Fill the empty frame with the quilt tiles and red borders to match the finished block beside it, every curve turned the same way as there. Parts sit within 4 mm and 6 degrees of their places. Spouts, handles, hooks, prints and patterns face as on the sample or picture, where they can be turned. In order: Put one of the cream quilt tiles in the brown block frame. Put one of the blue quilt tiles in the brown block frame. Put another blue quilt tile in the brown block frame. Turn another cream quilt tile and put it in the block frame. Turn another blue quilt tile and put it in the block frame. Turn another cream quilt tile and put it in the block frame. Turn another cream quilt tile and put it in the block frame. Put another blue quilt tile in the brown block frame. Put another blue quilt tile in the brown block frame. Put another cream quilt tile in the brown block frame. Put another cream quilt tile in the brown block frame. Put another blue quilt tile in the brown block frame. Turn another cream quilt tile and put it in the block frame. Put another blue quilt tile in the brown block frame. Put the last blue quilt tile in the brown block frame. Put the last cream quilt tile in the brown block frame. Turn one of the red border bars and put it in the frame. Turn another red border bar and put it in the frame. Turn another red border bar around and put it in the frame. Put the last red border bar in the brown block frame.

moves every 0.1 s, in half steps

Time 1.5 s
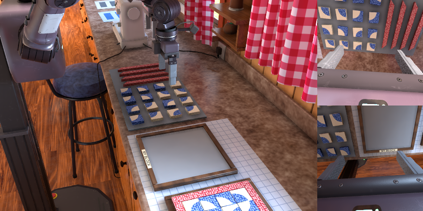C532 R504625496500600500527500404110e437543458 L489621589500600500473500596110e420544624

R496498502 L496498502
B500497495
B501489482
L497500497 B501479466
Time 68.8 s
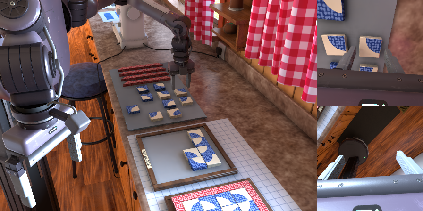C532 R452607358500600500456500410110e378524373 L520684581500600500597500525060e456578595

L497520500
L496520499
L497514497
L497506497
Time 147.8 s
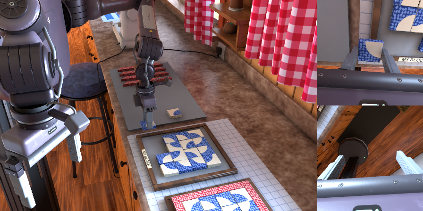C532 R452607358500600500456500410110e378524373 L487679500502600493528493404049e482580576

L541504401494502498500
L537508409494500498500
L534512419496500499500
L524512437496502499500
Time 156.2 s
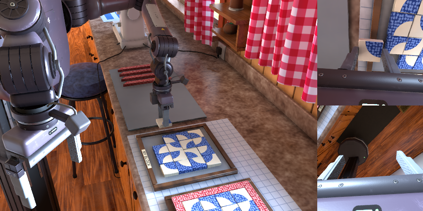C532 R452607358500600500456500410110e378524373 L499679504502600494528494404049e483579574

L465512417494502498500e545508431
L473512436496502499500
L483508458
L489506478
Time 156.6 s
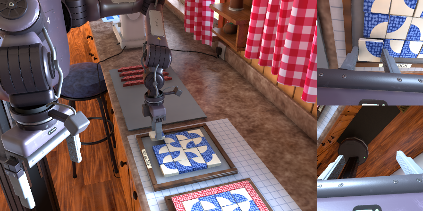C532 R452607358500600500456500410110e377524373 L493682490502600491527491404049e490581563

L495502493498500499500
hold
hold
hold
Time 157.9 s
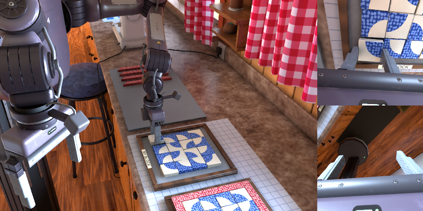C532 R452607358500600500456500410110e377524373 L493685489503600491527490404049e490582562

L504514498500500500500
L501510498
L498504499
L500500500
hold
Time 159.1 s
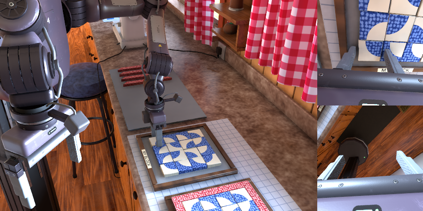C532 R452607358500600500456500410110e377524373 L494687488502600491527490404060e491583561

hold
L497496503
L496486507
L496472515
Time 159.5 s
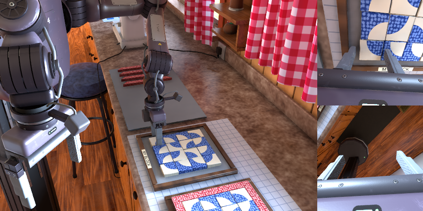C532 R452607358500600500456500410110e377524373 L494685489502600491527490404060e490583562

L493458533
L492448556503500500500
L490450580
L488458596502500501500
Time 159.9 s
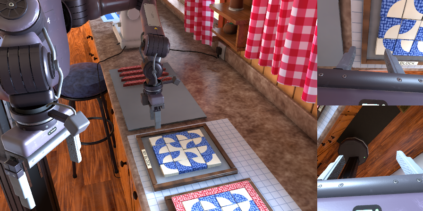C532 R452607358500600500456500410110e377524373 L492675503503600492527491404060e483579574

L486470605502500501500
L487480606504500501500
L487484603
L487484603
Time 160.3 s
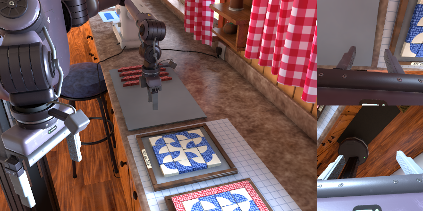C532 R452607358500600500456500410110e378524373 L490671526502600493527493404060e462578593

L487484603504500501500e395512548
L485484602e404508534
L485484602e409488525
Re506500499 L486484605503500503500e416470516
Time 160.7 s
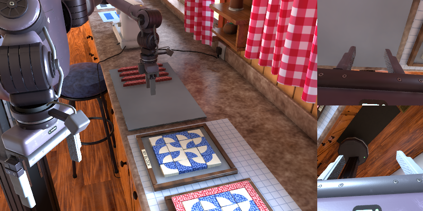C532 R452607358500600500456500410110e378524373 L487667549501600495527495404060e438579602

L487484603e431458508
L488484602503500500500e438444503
L487486603503500500500e444450498
L487488603504500501500
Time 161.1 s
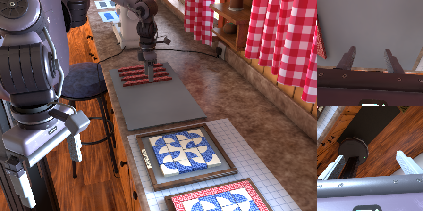C532 R452607358500600500456500410110e378524373 L485664572501600497527497404060e423568602

L487490603
L487492603503500500500
L487496601503500500500
L485498599e484496497
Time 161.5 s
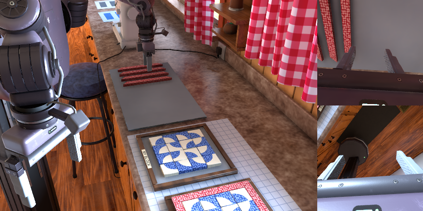C532 R452607358500600500456500410110e378524373 L482663595500600498527498404060e415564601

L487498591503500500500
L490498578
L491498555503500500500
L493498533
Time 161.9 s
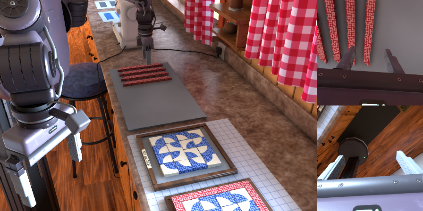C532 R452607358500600500456500410110e378524373 L481663610500600500526499404060e414563601

L494498513
hold
hold
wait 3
L497498497
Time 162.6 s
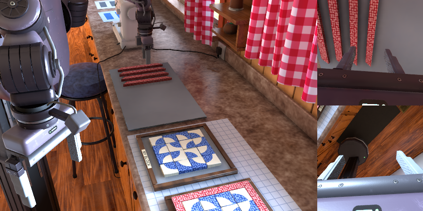C532 R452607358500600500456500410110e378524373 L481663611500600500527500404060e414562601

L498498496
hold
hold
hold
L496520499500500500480
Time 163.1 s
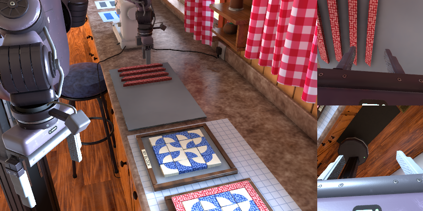C532 R452607358500600500456500410110e378524373 L481663611500600500527500404060e414562601

L496546499
L498568499e526522506
L498582499e533530507
L497578500e532524506
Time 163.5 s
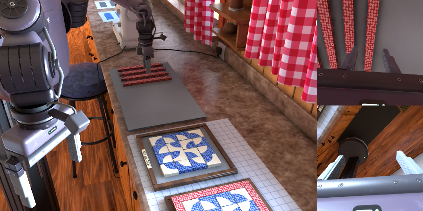C532 R452607358500600500456500410110e378524373 L481677611500600500527500404043e419567602

L496564499e530522504
L496544499
L497526497
L497512497
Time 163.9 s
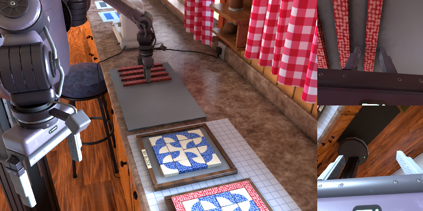C532 R452607358500600500456500410110e378524373 L481688611500600500527500404040e424570603

hold
hold
L497496500500500500478
L497498500
hold
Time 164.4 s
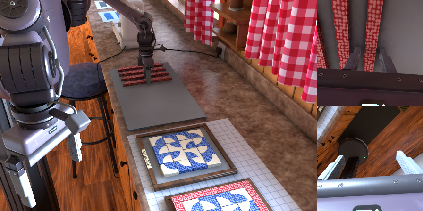C532 R452607358500600500456500410110e378524373 L480689611500600500527500404040e424570603

hold
hold
hold
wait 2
L498496499500500500494
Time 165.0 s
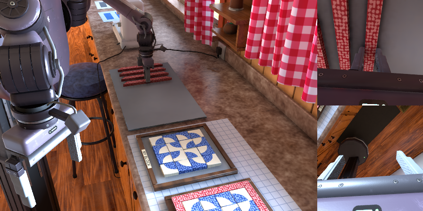C532 R452607358500600500456500410110e378524373 L480689611500600500527500404023e424570603

L498488499
L499478494500498500500
L504466483502494501500
L514458465503488500500
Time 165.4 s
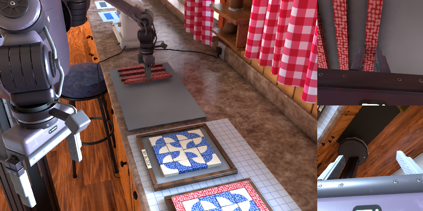C532 R452607358500600500456500410110e378524373 L482683608500600501530501405023e423569603

L526464444503480500500
L536474426503474503500e524518502
L543486414505470504500
L548494407506468502500
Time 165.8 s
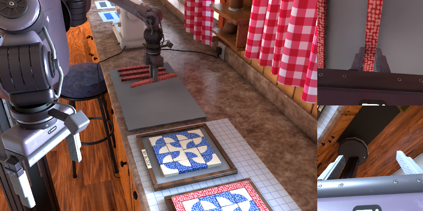C532 R452607358500600500456500410110e378524373 L491679591498600504549504413023e428571603

L547498406504466501500
L545498408503466503500
L544498406503466503500
L544498406503466503500
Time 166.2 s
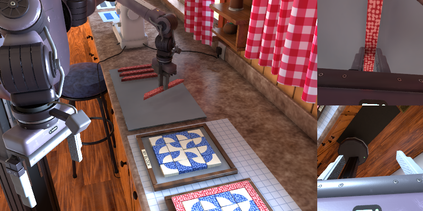C532 R452607358500600500456500410110e378524373 L501679571495600506569508428023e445575600

L544498406503466503500
L544498406503468505500
L544498406503468505500
L545498408502466504500
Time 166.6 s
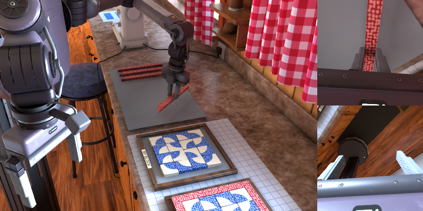C532 R452607358500600500456500410110e378524373 L512679550489599506584512448023e465579590

L545498405503466503500
L542498405502466504500
L542498405502466504500e574500421
L544498406502468504500e571484411
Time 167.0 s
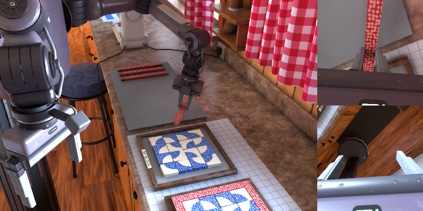C532 R452607358500600500456500410110e378524373 L522679529485599505594516471023e482581575

L547494406502468504500e565480403
L545496405501466506500e557486397
L544498406500466503500e547496399
L544498406500468503500e540508395
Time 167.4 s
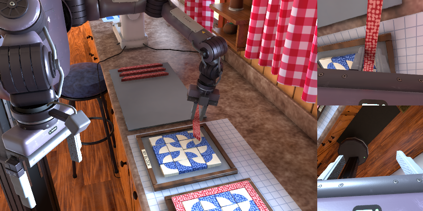C532 R452607358500600500456500410110e377524373 L532679508480598501598520496023e494578554

L543502408499468504500e531510388
L545502408499468504500e521514377
L542502415499470504500
L533506429500474503500
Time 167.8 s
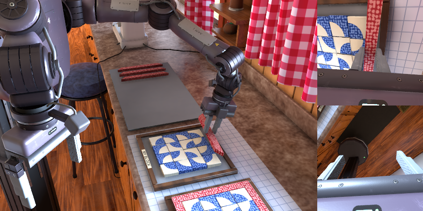C532 R452607358500600500456500410110e377524373 L542680488476597496595524519023e499582529

L522508451499482502500
L510510472499490502500
L503508490498496499500e494512461
L497506500e499504486
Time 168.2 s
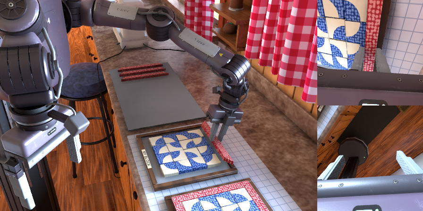C532 R452607358500600500456500410110e377524373 L546682482476597494594524525023e497586515

L495504506e496506492
Le497508487
L493500505
hold
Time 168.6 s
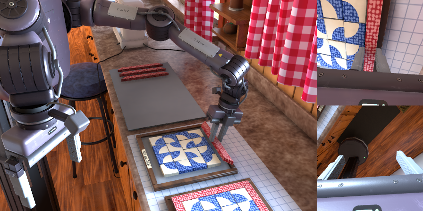C532 R452607358500600500456500410110e377524373 L546683482477597493594524525023e497586516

L495498503500498500500
hold
hold
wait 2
L492498504
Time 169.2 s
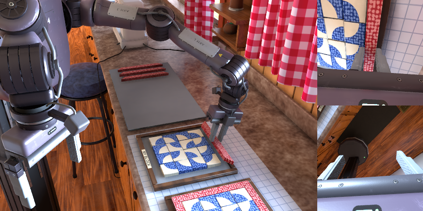C532 R452607358500600500456500410110e377524373 L546683482477597493593524526023e497586516

L489498507
hold
hold
hold
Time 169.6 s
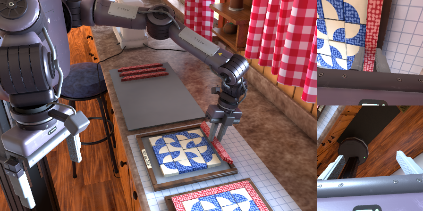C532 R452607358500600500456500410110e377524373 L545683483477597493593524526023e498586518

hold
L495508503
L493518505
L492514504
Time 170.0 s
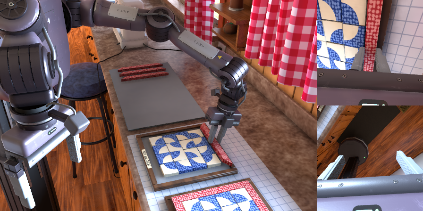C532 R452607358500600500456500410110e377524373 L545685483476597493593524526023e497587517

L492506501
L492506501
L493506502
L495506503
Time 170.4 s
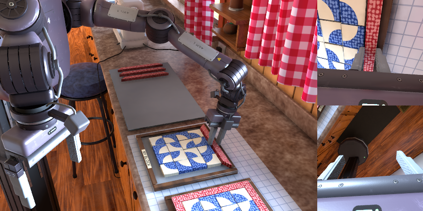C532 R452607358500600500456500410110e377524373 L545687483477597493593524526023e497588516

L495504503
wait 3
L495502503500500500518
hold
hold
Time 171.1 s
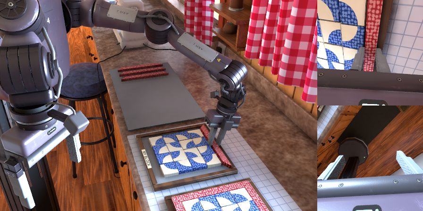C532 R452607358500600500456500410110e377524373 L545687483477597493593524526023e497589516

hold
hold
hold
hold
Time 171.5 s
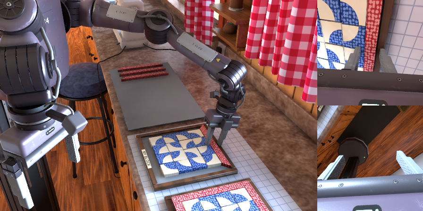C532 R451607358500600500456500410110e377524373 L544687483477597493593524526040e497589515

hold
L496496507500498500500
L494484511
L485468524500494500500
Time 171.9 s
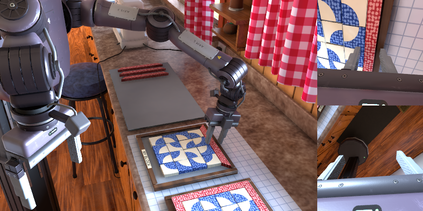C532 R452607358500600500456500410110e377524373 L544685484477597493593524527041e497588518

L474452544501486498500
L465446564500480497500e500458619
L458452582501476496500
L452466593501472496500
